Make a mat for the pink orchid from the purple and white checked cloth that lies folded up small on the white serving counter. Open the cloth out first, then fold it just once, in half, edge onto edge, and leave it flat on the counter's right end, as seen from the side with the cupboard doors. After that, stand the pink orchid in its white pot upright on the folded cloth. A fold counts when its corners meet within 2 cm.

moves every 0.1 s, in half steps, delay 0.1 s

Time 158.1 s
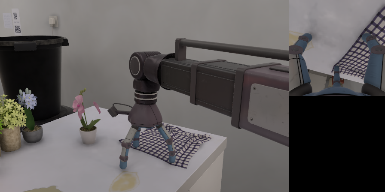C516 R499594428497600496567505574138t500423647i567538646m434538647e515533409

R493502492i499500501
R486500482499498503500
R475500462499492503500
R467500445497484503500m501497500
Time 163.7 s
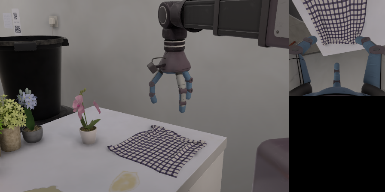C516 R525563457507599508476494597104t500437647i551529647m449529647e530502430

R521496520508496491500t500507500i491495500m509494500
Rt500508500i491495500m509494500
Rt500508500i490494500m510494500
Rt500508500i490494500m510494500
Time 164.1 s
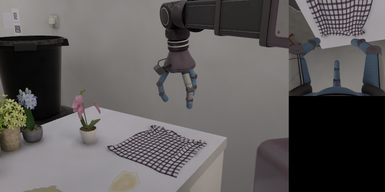C516 R528562460511599511474492596081t500447647i540523647m460523647e531502430

Rt500508500i491495500m509495500
Rt500510500m505497500
Rt500512499m504498499
Rt500502500i495497499m505498499
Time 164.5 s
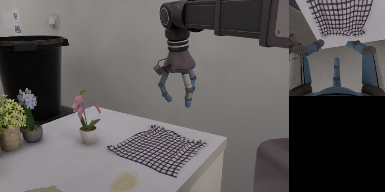C516 R528562460511599511474492596059t500460647i531518647m469518647e531502430

Rt500508498i487492496m514492496
Rt500504500i500500499m500501500
Rt500508499i494497498m506497498
Rt500501501i506504502m493504502
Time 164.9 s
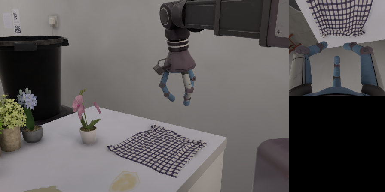C516 R528562460511599511474492596045t500466646i525515645m475515645e531502430

Ri505503501
R500504500
R500514500e499514498
R500532500e499532498
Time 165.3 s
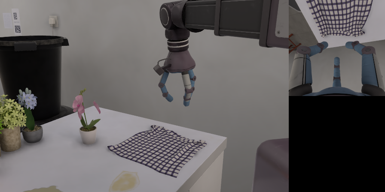C516 R528563460511599511474492596054t500465647i530518646m470518647e531502430

R500548500e502546499
R500564500e503554501
R502566499e503554501
R502566499e503554501
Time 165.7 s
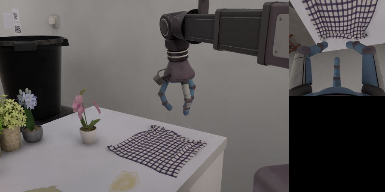C516 R528572460511599511474492596055t500465647i531518646m470518647e531511430

R500568500e500554500
R500566500e500554500
R500566500e500554500
R500564500e500554500
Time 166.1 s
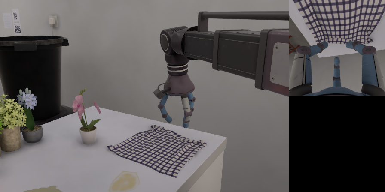C516 R528582460511599511474492596055t500465647i531518646m470518647e531521430

R500558500e497554499
R500544500e497544497
hold
hold
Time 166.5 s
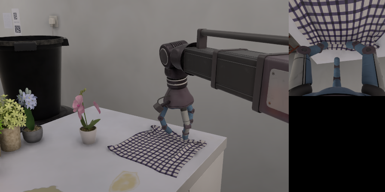C516 R528590460511599511474492596055t500465647i531518646m470518647e531530430

hold
hold
hold
hold
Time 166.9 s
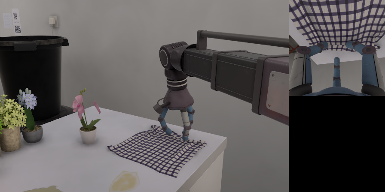C516 R528590460511599511474492596055t500465647i531518646m470518647e531530430

R500508500e500508500
R500518500e500518500
R500522500e500522500
hold
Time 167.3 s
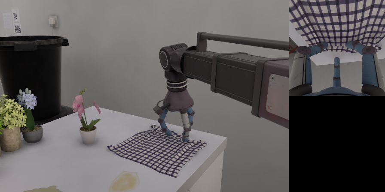C516 R528593460511599511474492596055t500465647i531518646m470518647e531532430

hold
hold
hold
R503500503502500499500
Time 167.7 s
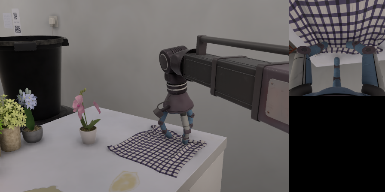C516 R528593460511599511474492596055t500465647i531518646m470518647e531532430

R507498508
R514500517
R520500523
R525500525
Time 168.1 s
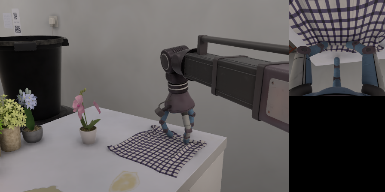C516 R530593462511599512474491596055t500465647i531518646m470518647e532532432

R526500527
R526500529
R526500529
R526500529
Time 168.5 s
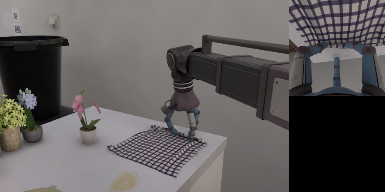C516 R535593467511599512474492596055t500465647i531518646m470518647e536533436

R526500529
R528500529
R526500527
R519500519
